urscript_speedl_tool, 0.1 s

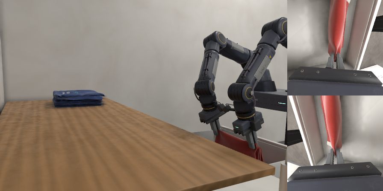R 341 299 1111, 34 93 16, -84 37 -40, 8. L 428 299 930, 34 93 16, 83 -38 40, 7. Base. Camera 1086, 0 12 99, 100 -1 0

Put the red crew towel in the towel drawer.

speedl(in_tool([0.003, 0.053, 0.003, -0.21, 0.02, -0.01]), a=5) # right
rq_move(245) # right
speedl(in_tool([0.005, -0.050, -0.001, 0.17, 0.06, -0.06]), a=5) # left
rq_move(240) # left
set_base([0.000, 0.000, 0.00])
